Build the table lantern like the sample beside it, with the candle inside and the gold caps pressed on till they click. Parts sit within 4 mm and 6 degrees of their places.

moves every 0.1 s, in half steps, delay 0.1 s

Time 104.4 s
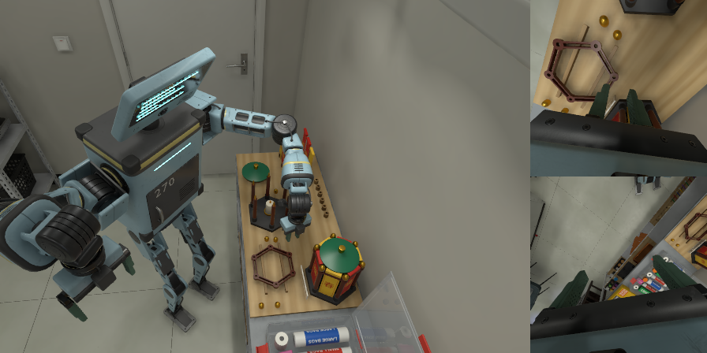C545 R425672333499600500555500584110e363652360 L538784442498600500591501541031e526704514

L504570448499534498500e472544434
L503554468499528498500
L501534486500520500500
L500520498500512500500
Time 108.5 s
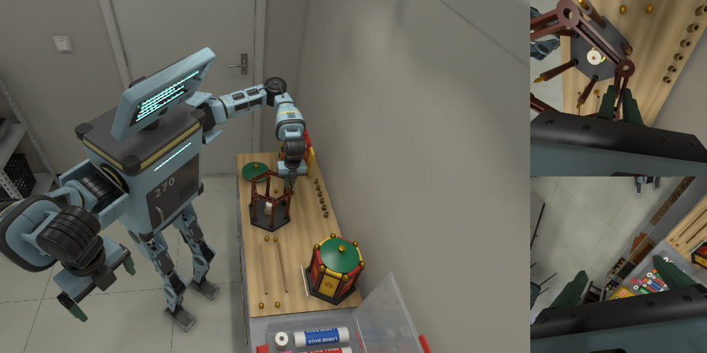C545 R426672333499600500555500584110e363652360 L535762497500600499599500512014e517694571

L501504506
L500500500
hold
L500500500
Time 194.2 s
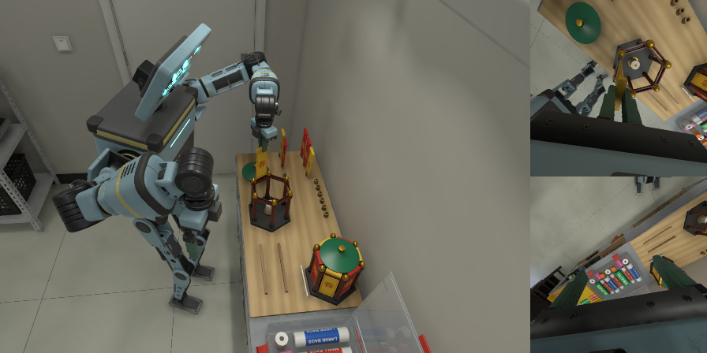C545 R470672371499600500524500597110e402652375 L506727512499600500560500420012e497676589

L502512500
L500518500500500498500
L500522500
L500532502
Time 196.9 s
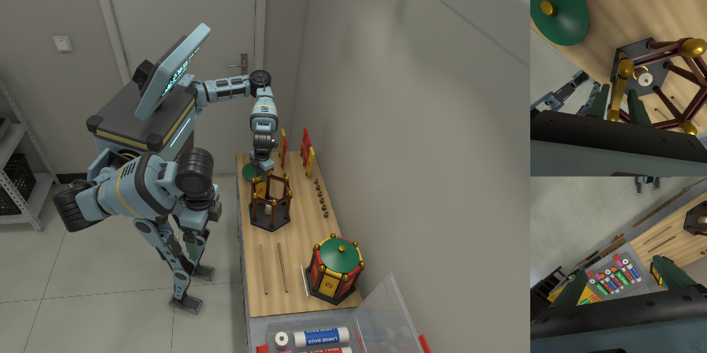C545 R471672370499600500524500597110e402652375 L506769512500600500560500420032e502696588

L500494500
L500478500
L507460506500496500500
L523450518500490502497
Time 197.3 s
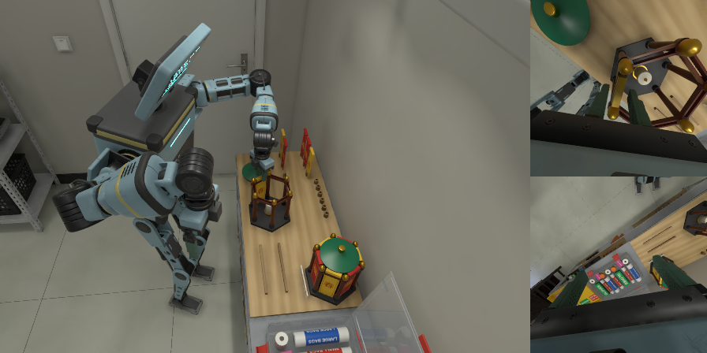C545 R471672370499600500524500597110e402652375 L506766512500600500561500420032e502695588

L540454532500482502500
L557468546500472500500
L567482557500466500500
L574492561500464502500e485496536
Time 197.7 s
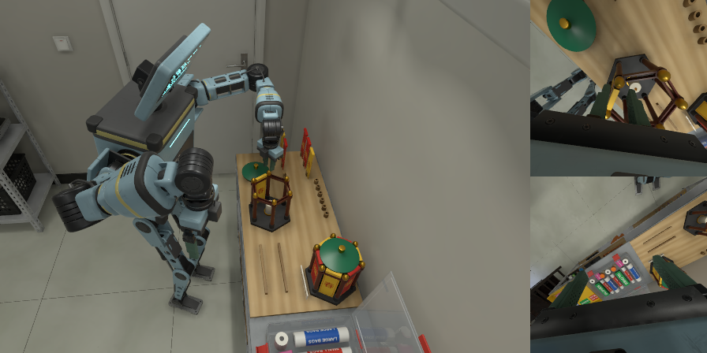C545 R470672370499600500524500597110e402652375 L516758520500600500573500431029e499692594

L574500561501464502500e487498528
L574506561502464500500e489504522
L574508561500466500500e492508517
L574514561500466500500
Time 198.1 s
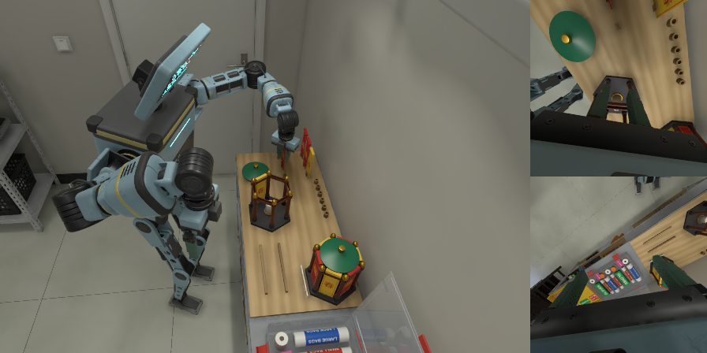C545 R470671370499600500524500597110e402652375 L532757533499600500588501453029e496692601

L574516561502464500500
L574514561502464500500
L574516561500464500500
L572520560500464500500
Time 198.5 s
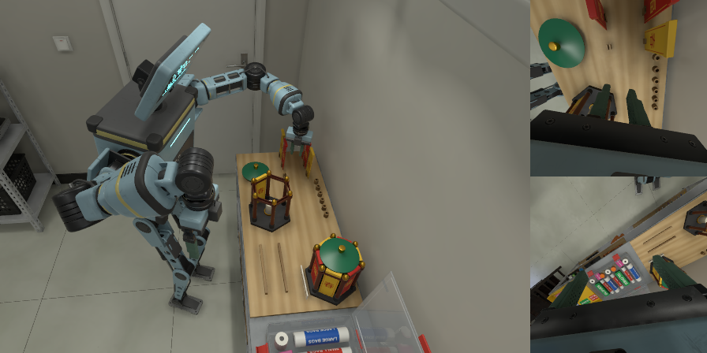C545 R471672370499600500524500597110e402652375 L548761546497600500598502478029e496695602

L573520558500464498500e511510480
L572520554500466498500e513510472
L561518547502472500500e513514470
L543516537502480500500e512514474
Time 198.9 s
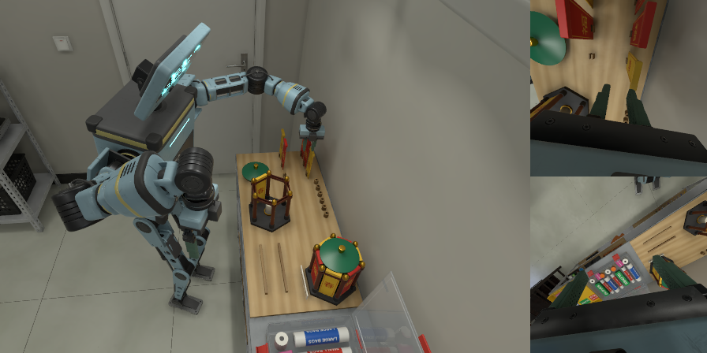C545 R471672371499600500524500597110e402652375 L565766560497600499600503506029e499698596

L527510523500486500500
L514500510
hold
hold
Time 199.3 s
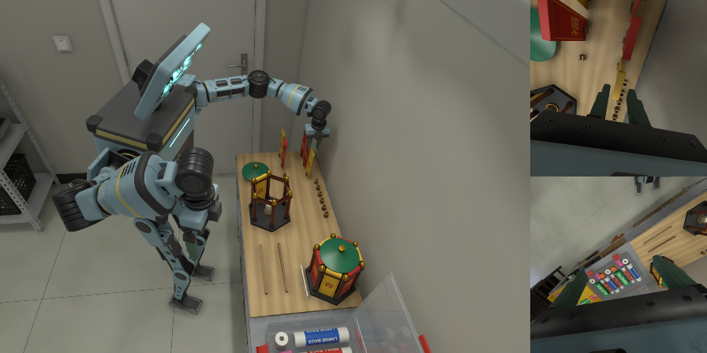C545 R470672371499600500524500597110e402652375 L568767563497600499599503512029e500700594

hold
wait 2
L500498500
hold
hold
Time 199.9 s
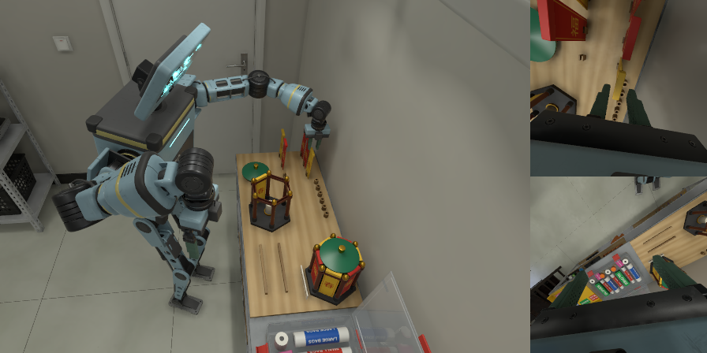C545 R471672371499600500524500597110e402652375 L568767563497600499599503512029e500700594

hold
L500508502
L500518502500500498500
L500528502
L500532500
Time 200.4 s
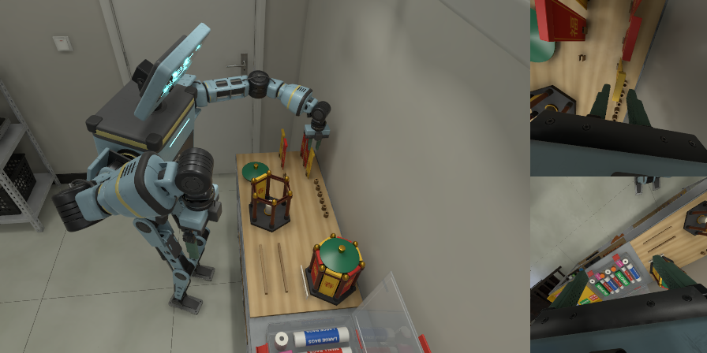C545 R471672370499600500524500597110e402652375 L568768563498600499599502512029e499700594

L500526500
L500514498
L500506500
L500504500
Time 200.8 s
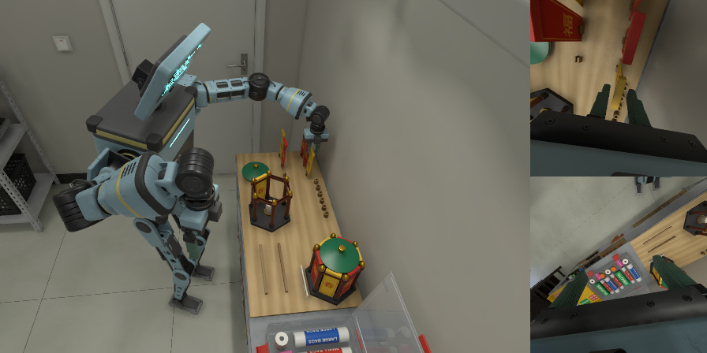C545 R471672371499600500524500597110e402652375 L568774563498600499599502512029e500703594

hold
hold
L500498500500500500471
hold
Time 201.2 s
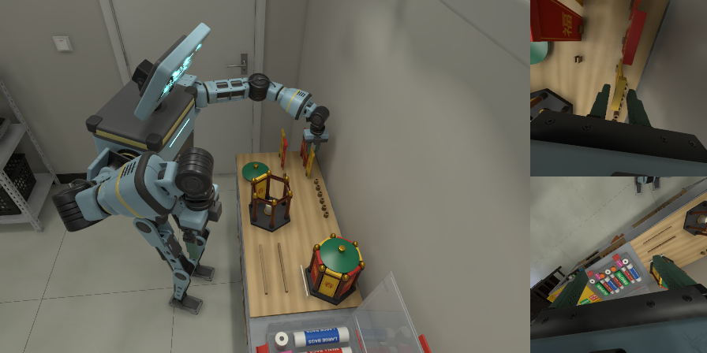C545 R471672371499600500524500597110e402652375 L568774563498600499599502512029e500703594

hold
hold
L500498500
L500482500
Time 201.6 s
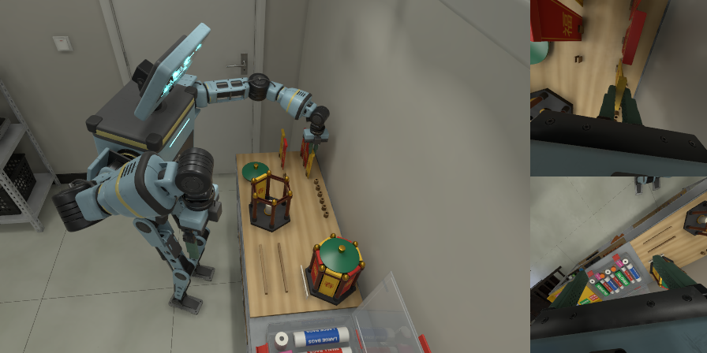C545 R471672371499600500524500597110e402652375 L568774563498600499599502512012e500703594

L500460500
L499438498
L495424495500498500500
L486412480500492500500e497452505
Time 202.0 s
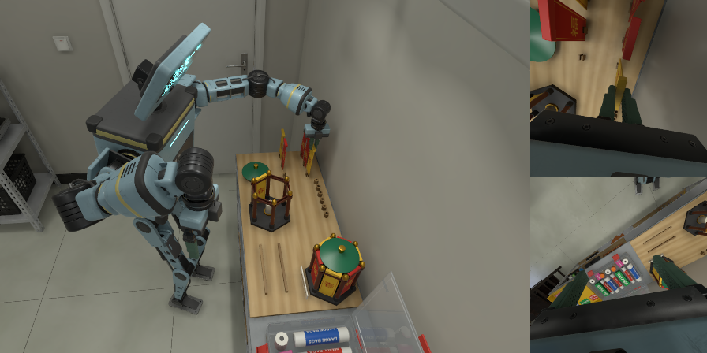C545 R471672371499600500524500597110e402652375 L568762563498600499599502513012e499698596

L474408463501486502500e495448503
L463410448502482500500e493452503
L457418439500478500500e494458501
L452424431498476500500e495460495
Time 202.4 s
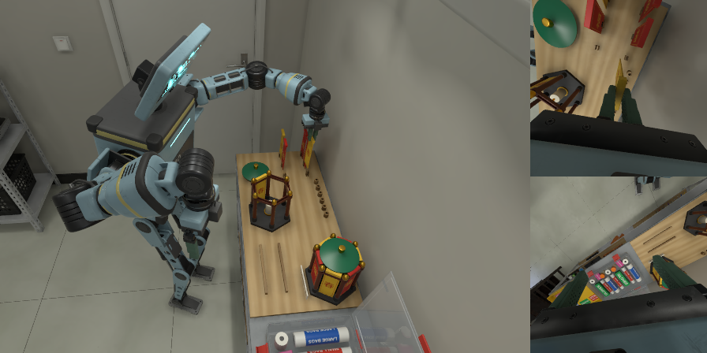C545 R471672370499600500524500597110e402652375 L562745554499600500597501523012e498690596

L448434426500474502500e499464487
L446438424500472500500e500464482
L445444421500470500500e499466477
L443444419500470500500e501464471
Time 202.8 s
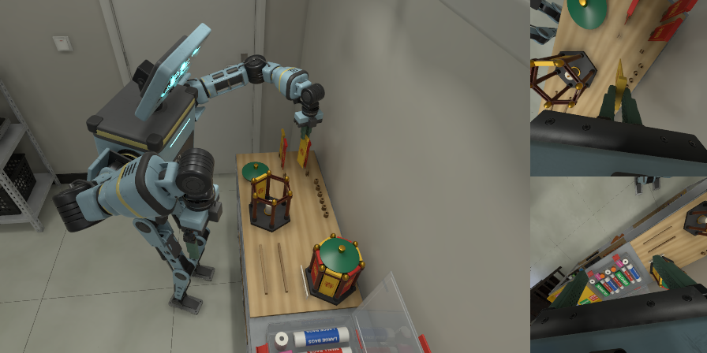C545 R471672370499600500524500597110e402652375 L551731538499600500591501542012e497682594

L442452416500470502500e502468466
L440458414500470500500e503470460
L440458414500468500500e500466457
L438466414500468500500e501468451
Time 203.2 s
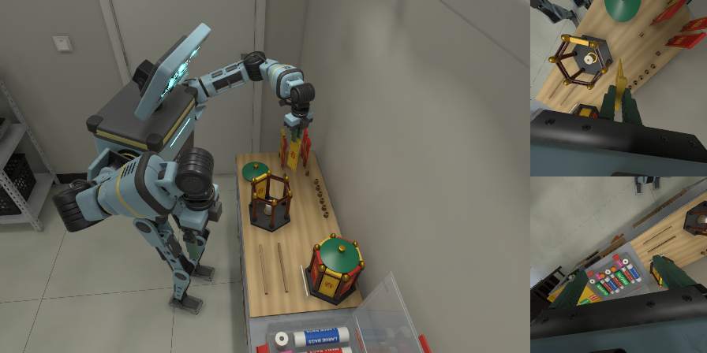C545 R471671371499600500524500597110e402652375 L538720520499600500579501561012e497674587

L437472411500468500500e500470447
L437476409500466500500e497470442
L435484409500466500500e496474437
L437498409500466500500e497482434
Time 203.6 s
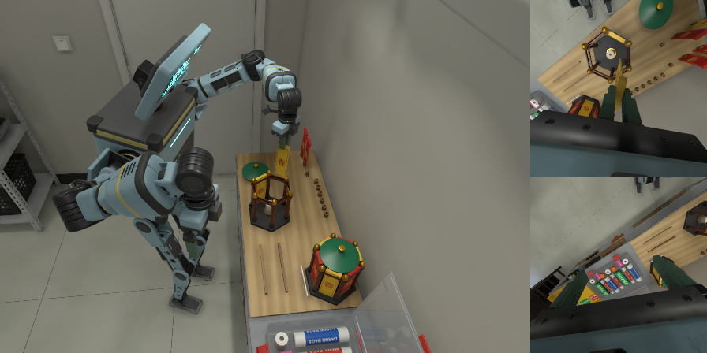C545 R471672371499600500524500597110e402652375 L524714501499600500561501579012e497667575

L439512412498468500500e495484433
L448536424498472500500
L460552443500478500500
L477552468500488500500
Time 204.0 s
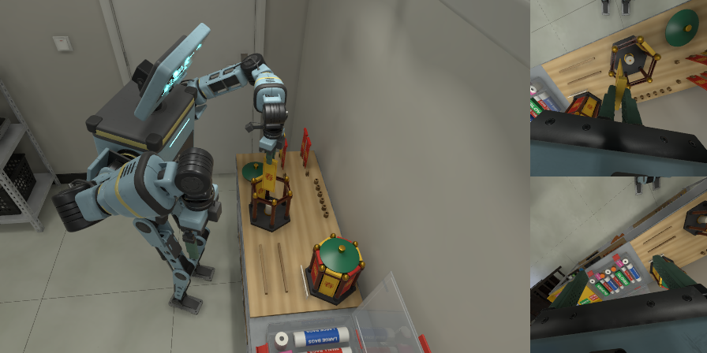C545 R470672370499600500524500597110e402652375 L512719484499600500542500591012e497664561

L493538488
L499520498
hold
hold
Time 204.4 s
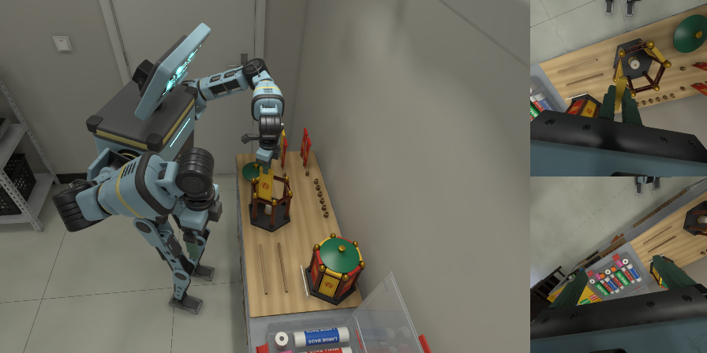C545 R471672371499600500524500597110e402652375 L510726481499600500539501592012e498667558

hold
L501504502500498500500
L501510502
L500516502
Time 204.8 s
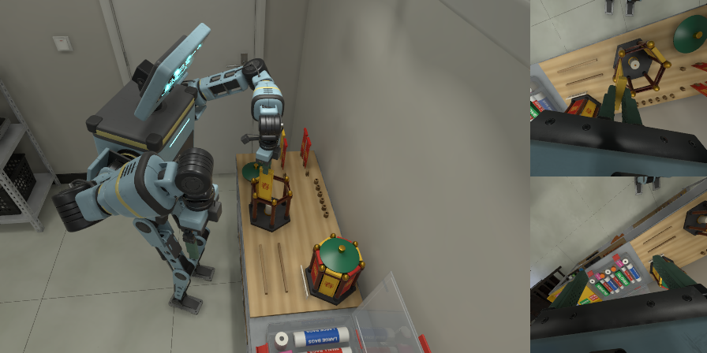C545 R471672370499600500524500597110e402652375 L510727481499600500539501592012e498668558

L500522500
L500532500
L500544500e505514495
L500562500e508520494
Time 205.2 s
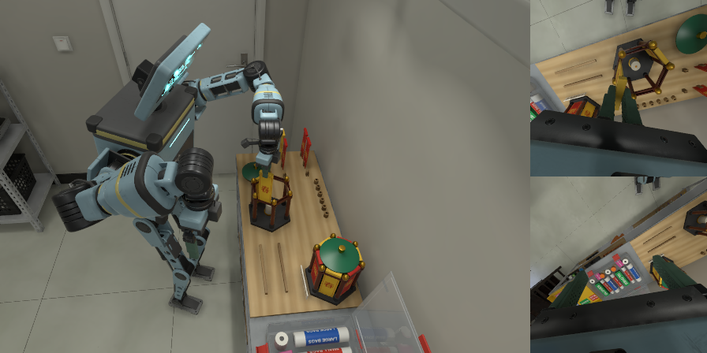C545 R471672370499600500524500597110e402652375 L510734481499600500539500592012e499671558

L500576498
L500592500
L500596500
L500592500e511542486
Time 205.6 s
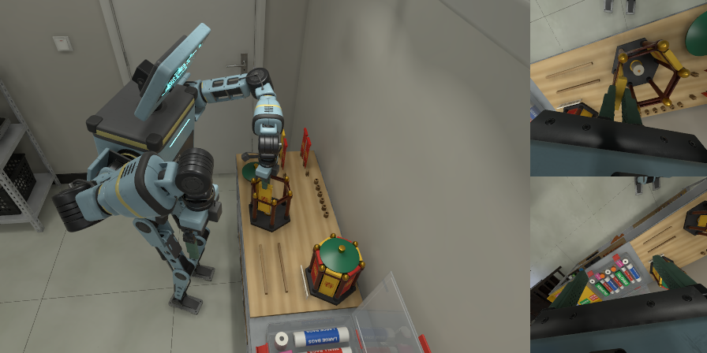C545 R471672370499600500524500597110e402652375 L510750481499600500539501592012e501677557

L500584500
L500564500500500498500
L500542500
L500524500
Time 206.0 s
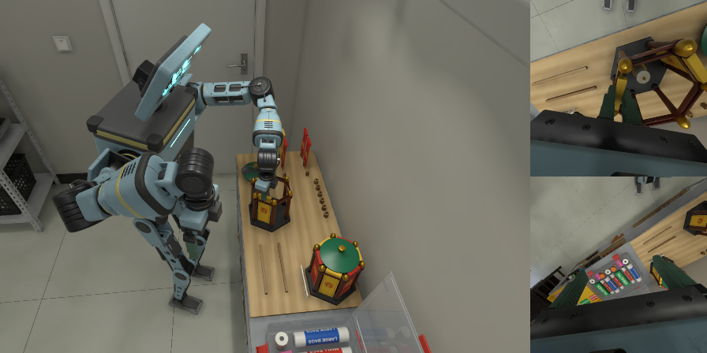C545 R471672370499600500524500597110e402652375 L510766481500600500539500592012e503685554

L500516500
hold
L500502500
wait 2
L500500500500500500520
